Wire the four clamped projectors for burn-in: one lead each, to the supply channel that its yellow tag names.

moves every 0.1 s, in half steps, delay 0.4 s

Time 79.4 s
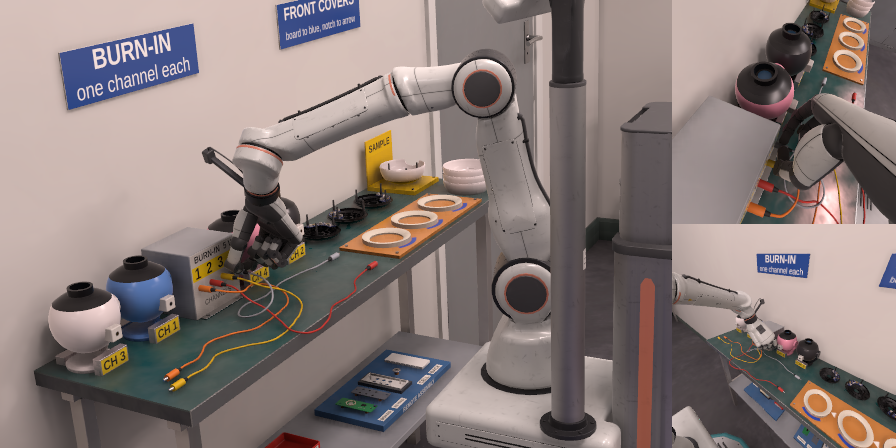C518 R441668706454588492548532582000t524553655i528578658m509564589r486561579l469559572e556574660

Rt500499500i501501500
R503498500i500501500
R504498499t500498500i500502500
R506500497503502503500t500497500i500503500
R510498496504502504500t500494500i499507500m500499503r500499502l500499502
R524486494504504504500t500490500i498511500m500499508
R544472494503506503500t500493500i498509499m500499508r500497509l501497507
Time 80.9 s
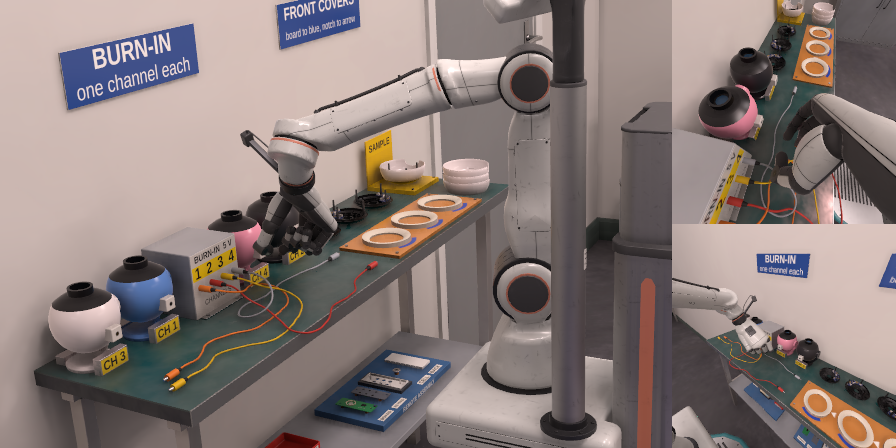C518 R461659707450586509560527575013t524542655i525591657m509562603r486558588l469556581e575572656

R545524586506546480500r500499502
R540534586503542480500
R528546580498536483500
R518554568495530486500
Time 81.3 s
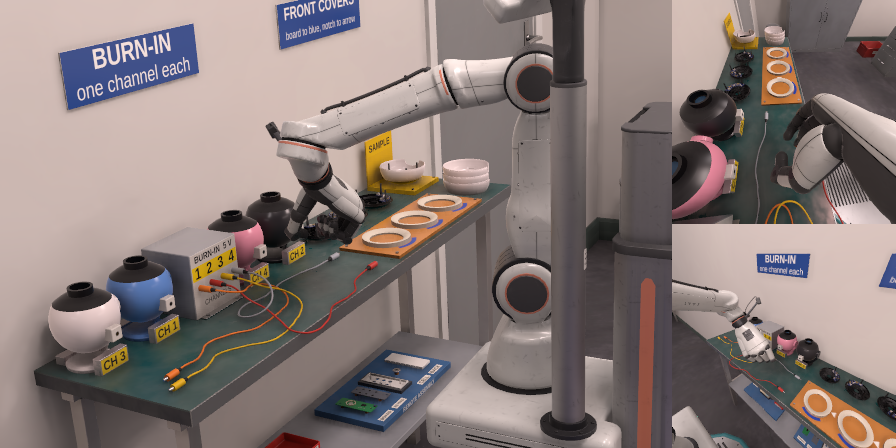C518 R478657721462586533583516554013t524543655i525591657m509562605r486558592l470556584e575572656

R504552548493520490500
R496542528493510493500
R497522511
R500508503
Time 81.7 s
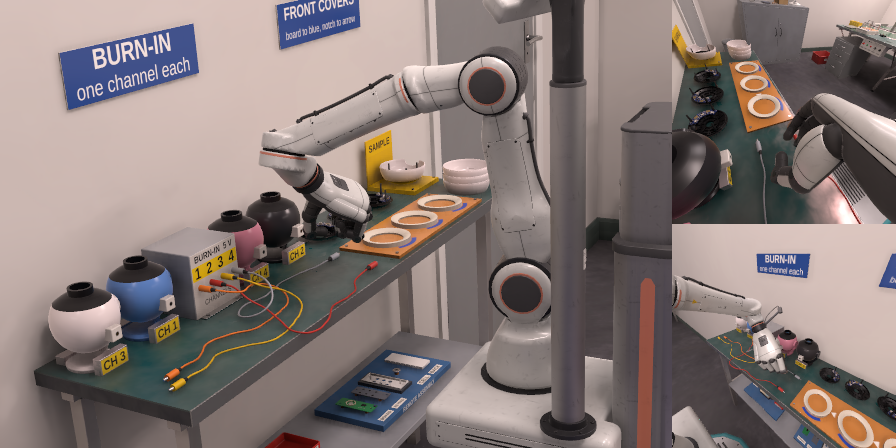C518 R488664739485589542596504527013t524543655i525591657m509562605r486557594l470556585e557574662

hold
R501498499
hold
hold
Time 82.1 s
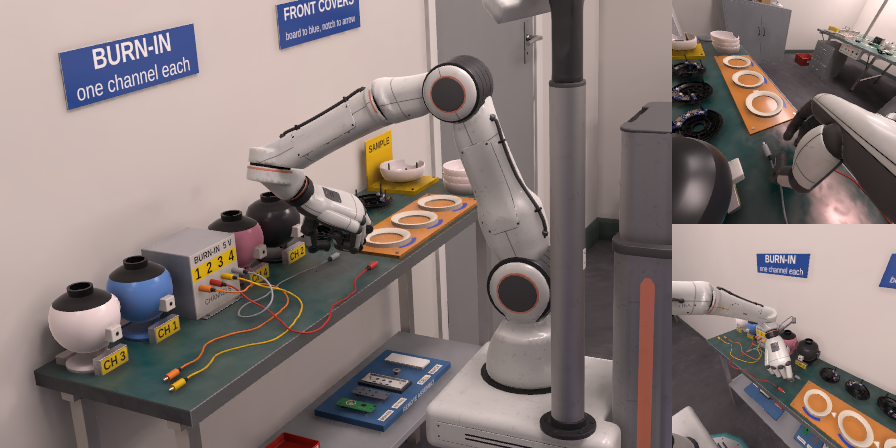C518 R488673746494592539599499517013t524543655i525591657m509562605r486557594l470556585e546577669

hold
R501498499
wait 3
R498500510492500500500t501499500
R497502520486498500500
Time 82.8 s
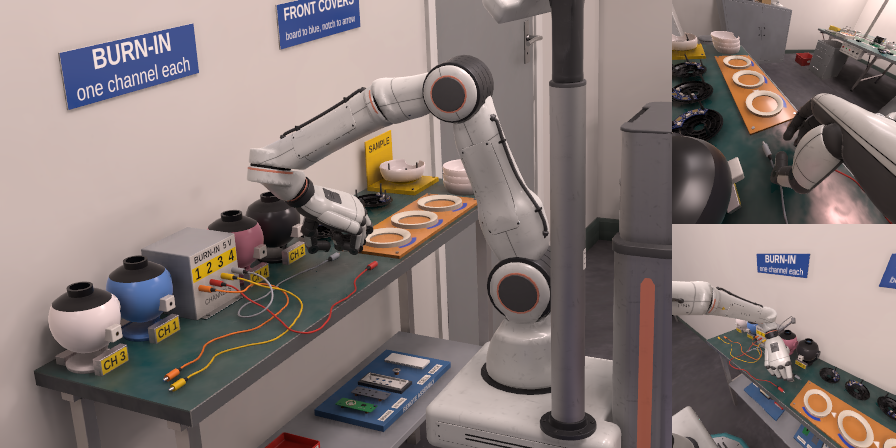C518 R488673746494592539599499517013t524543655i525591657m509562605r486557594l470556585e546577669

R495508527482496498500
R495514527480494497500
R496522525482496495500
R498528518486498497500
R500528511492498500500
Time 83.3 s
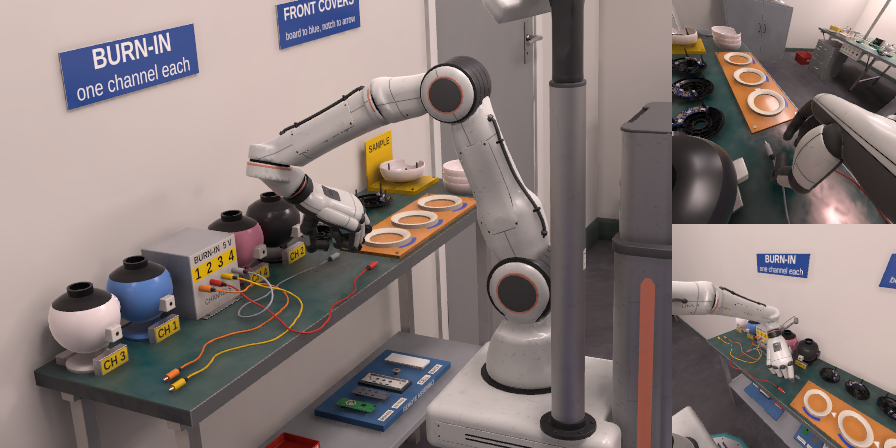C518 R488674748494594534598500518013t525542655i525591657m509562605r486557594l470556585e545578671

R500520503
R500510500
R501502499500500500500
hold
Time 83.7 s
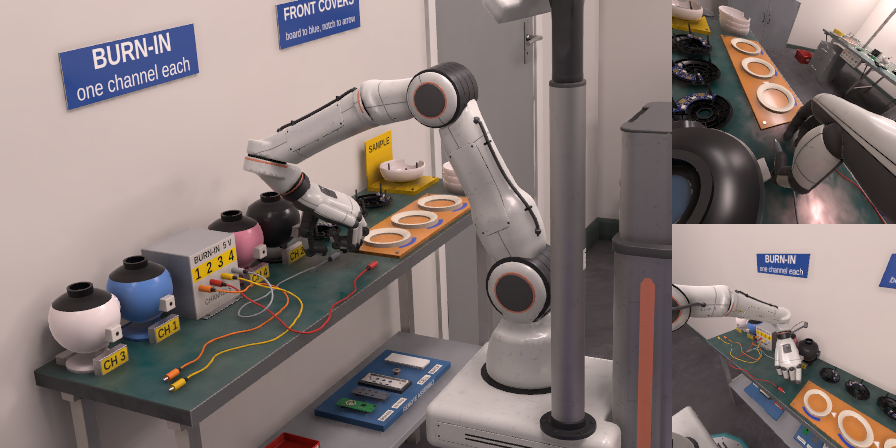C518 R487679752497598520598499520013t525542655i525591657m509562605r486557594l470556585e540581677

Rt499500500i499501500
Rt499503500i500497500
Rt499505500i500495500
hold
Ri501495500
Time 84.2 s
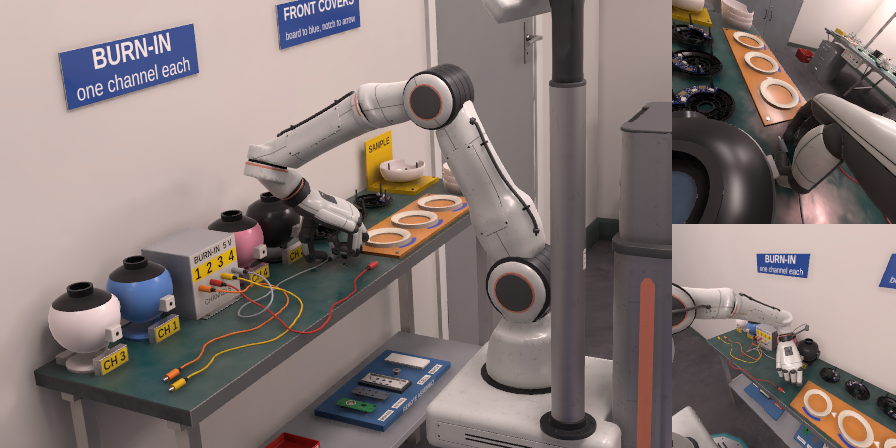C518 R487682753496598519598500521013t525542655i525591656m509562605r486557594l470556585e539582678

Rt500497500i500495500
hold
Rt500500499i500499499
Rt501508498i501494497m500500497r500501497l500500497
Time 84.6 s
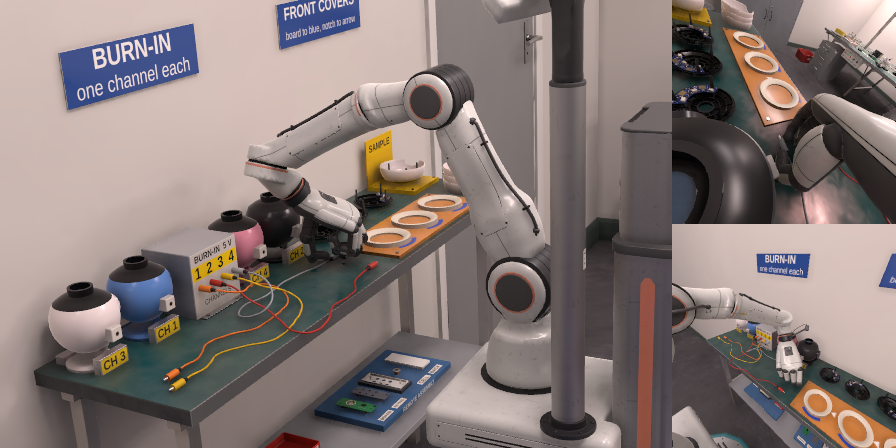C518 R487682753496598519598500521007t524546654i525587656m509562605r486557594l470556585e539582678

Rt501513496i502490495m500500495r500500496l501500496
Rt501513496i502489495r500500496
Rt501506498i501494498m500500495r500500496l501501496
Rm500500496r500500496
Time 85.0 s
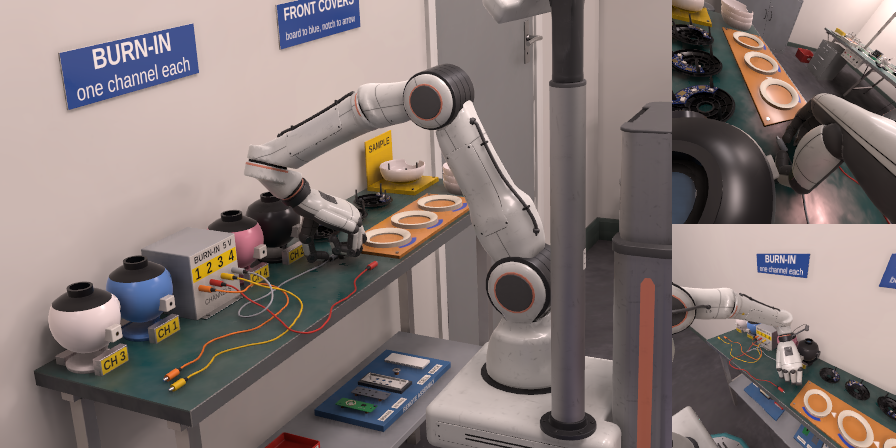C518 R487682753496598519598500521007t524545654i525584656m509562605r486557594l470556585e539582678

Rt501505499i501495499m500500496r500500496l501501497
Rt501506498i501494498m500500496r500501496l500501497
Ri501493498m500500496r499501496l500501497
Rt501508497i501492497m500500496r499501496l500501497
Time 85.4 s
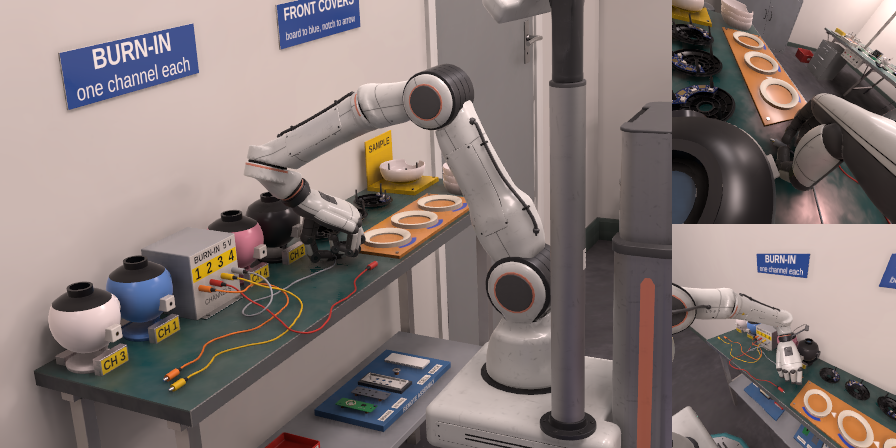C518 R487682753496598519598500521000t525552652i526579654m509562599r486557588l470556579e539582678

R503498500t501510496i501491496m500501496r499501496l500501497
R503486497i502490495
R506470492503498500500t502512495i502489495m500502498r500502498l500501498
R509454478510490502500m500502498r500502499
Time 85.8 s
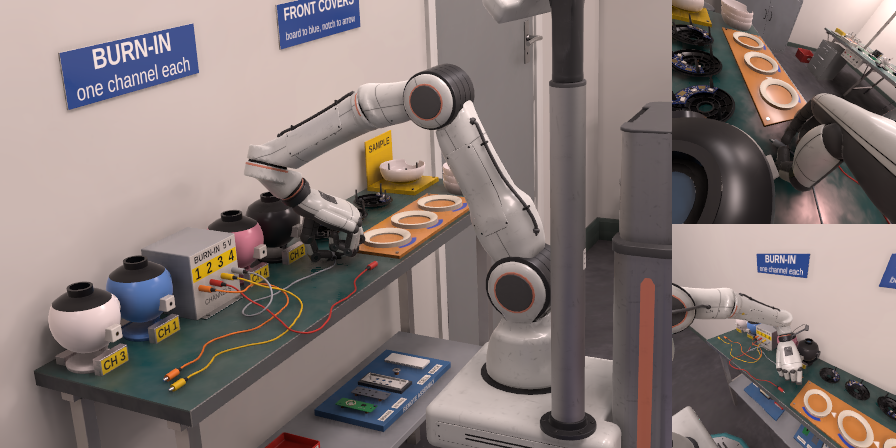C518 R487682753496598519598500521000t525552653i526578655m509562593r486558583l470558576e539581678

R511446462515484505500
R510448444522476509500r499502499
R507456431525468509500
R495468425522460509500
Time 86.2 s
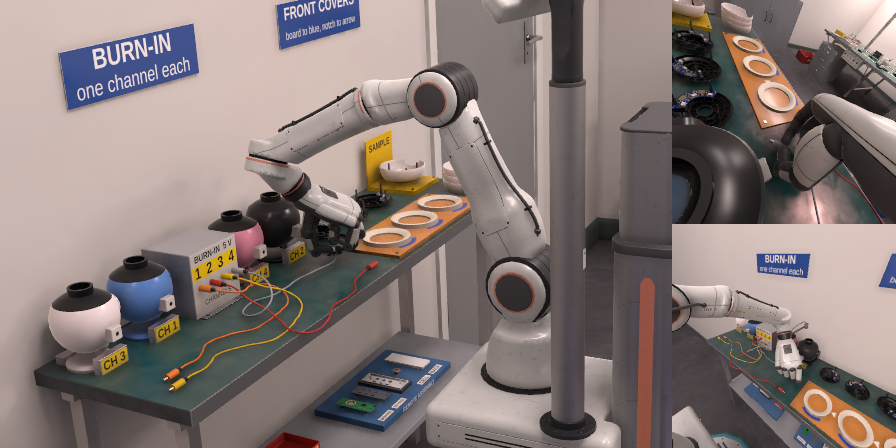C518 R487678752496598520597500522000t524552654i526578656m509563590r486559580l469559573e540581676

R484478427515458508500
R474486428508456506500
R464490432504452504500
R455492438501452501500
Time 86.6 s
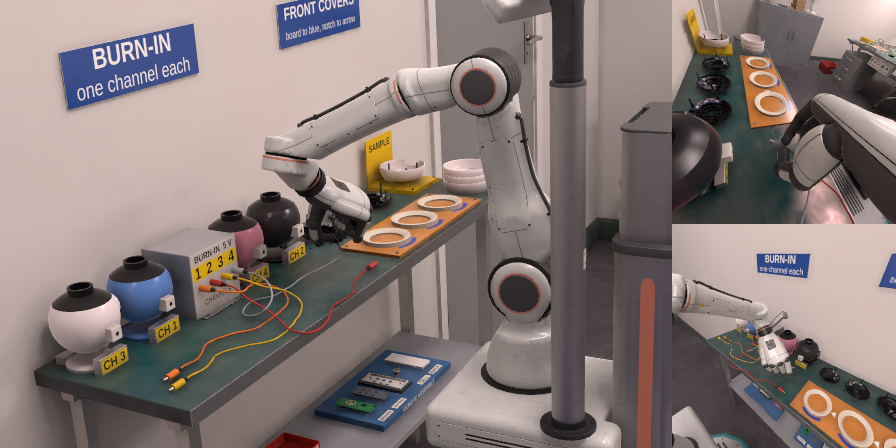C518 R488667739484592534590500543000t524552654i526578656m509564589r485561579l469559572e557574663

R447494446500454503500
R442502467500462503500
R442508485499472501500
R450514503499484501500
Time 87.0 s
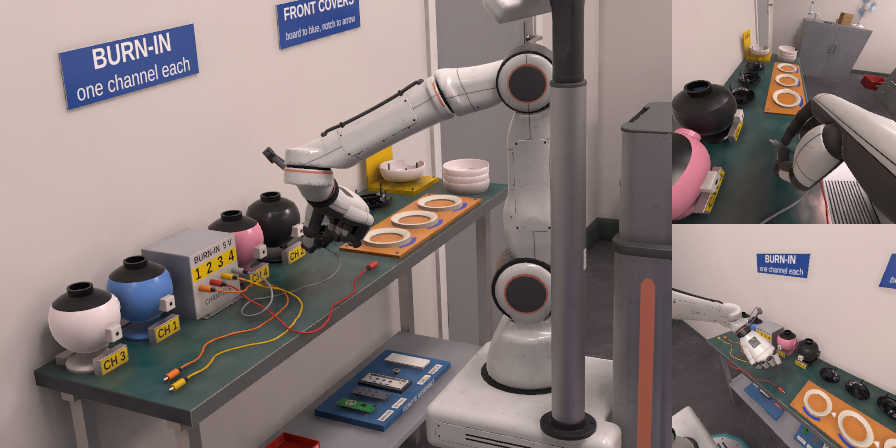C518 R480664724468589532570499572000t524552654i526578656m509564589r485561579l469559572e574572656

R466512513500492503500
R483508511
R497500506499500501500
hold
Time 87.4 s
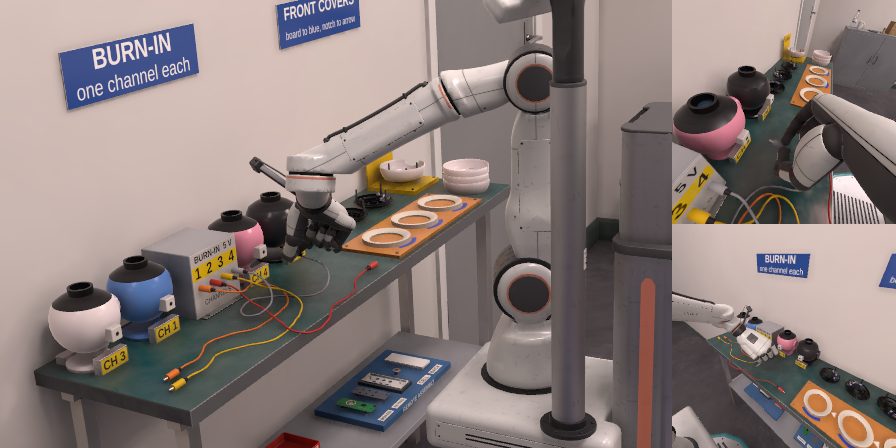C518 R467665717460589524550499587000t524552654i526578656m509564589r485561579l469559572e576572656

hold
hold
hold
R500500503
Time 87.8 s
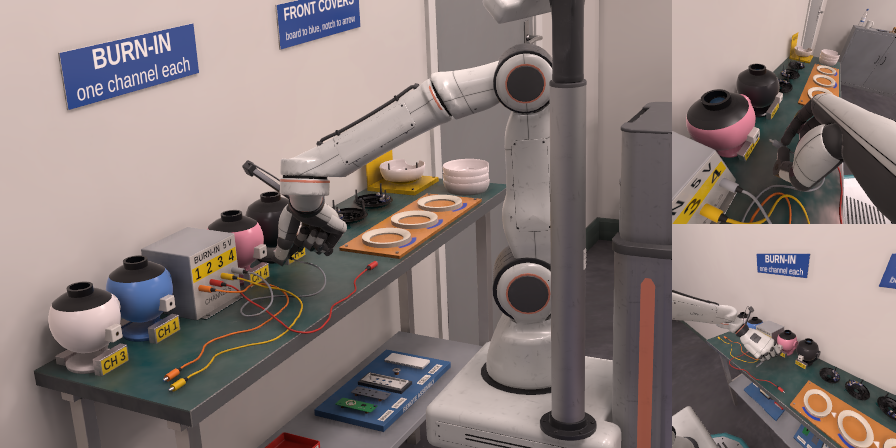C518 R464666718459588522548500588000t524552654i526578656m509564589r485561579l469559572e572572656

hold
R501500501
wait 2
R491500508495502489500
R481500515488502478500
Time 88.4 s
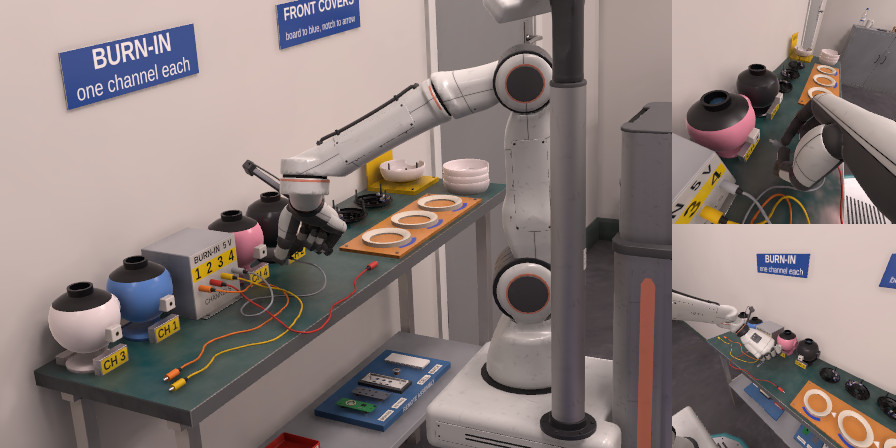C518 R464667718459588522548500588000t524552654i526578656m509564589r485561579l469559572e572572656

R477500516485502475500
R481500515488502478500
R485500511493502487500
R488498508
R490496507
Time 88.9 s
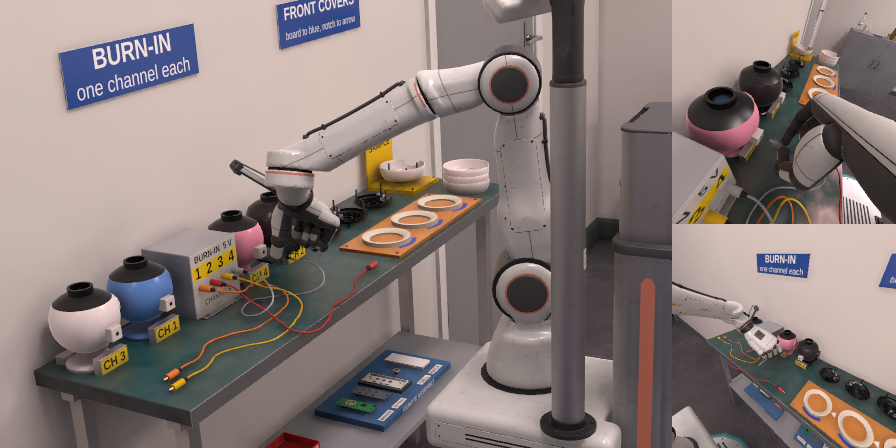C518 R462667720469593518549500587000t524552654i526578656m509564589r485561579l469559572e566572658

R493494504
R493494504
hold
hold
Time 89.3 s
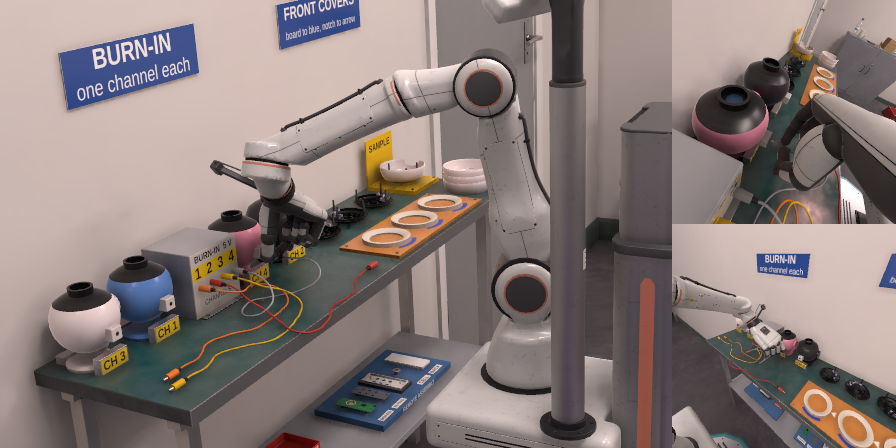C518 R459667722477596514550500587000t524553654i526578656m509564589r485561579l469559572e557574660

hold
hold
hold
hold
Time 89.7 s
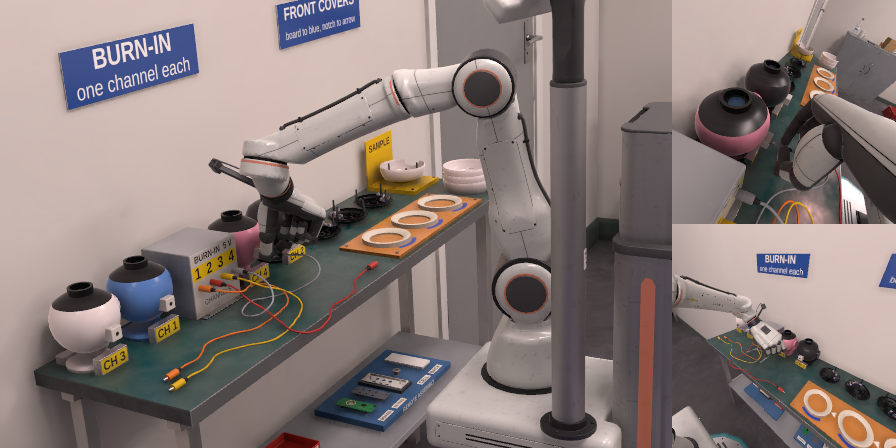C518 R458667722477596514550500587000t524553654i526578656m509564589r485561579l469559572e556574660

R503502500
R507504499
R510502496
R513500493t502508497i501492495
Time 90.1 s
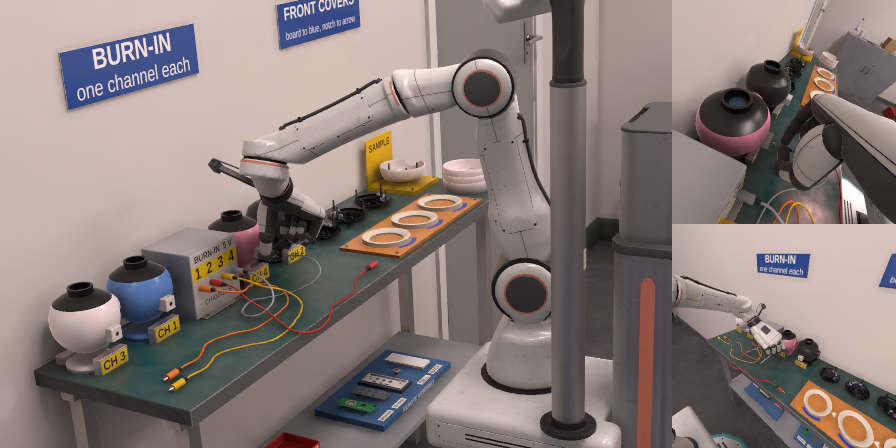C518 R458666722477596514550500587000t524553654i526578656m509564589r485561579l469559572e556574660

R516498491t502504499i501495497
R517498492
R511500495
R504500499t501505498
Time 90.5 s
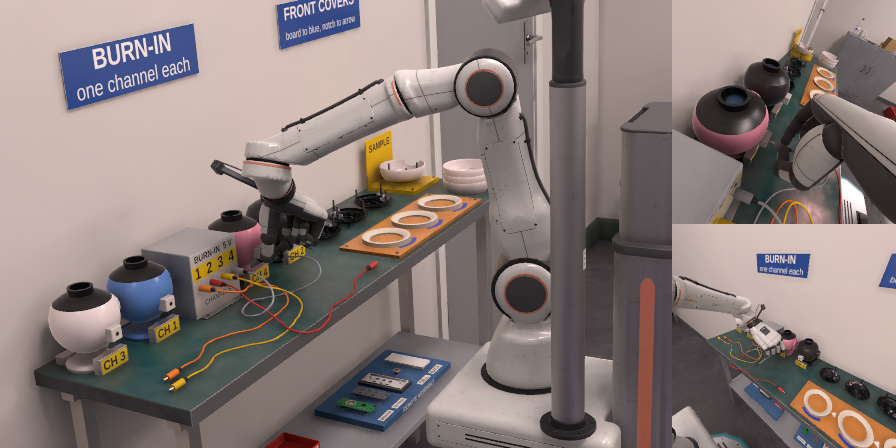C518 R459667722477596514550500587000t525553654i526578656m509564589r485561579l469559572e557574660

hold
hold
R493494504t501507497i501494497
R486492508
